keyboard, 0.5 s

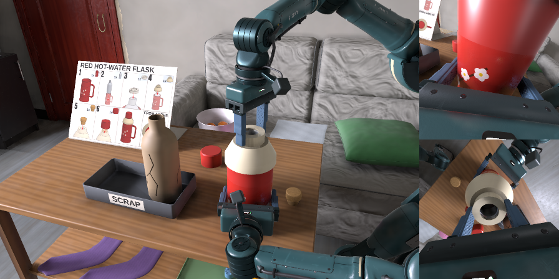R 77 339 634, 0 100 0, -71 0 -71, 60. L 78 505 637, 15 6 99, 99 0 -16, 105. Base. Camera 596, -2 48 88, 100 4 0

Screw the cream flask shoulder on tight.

R> f1 s1 e40 x10 L> x10
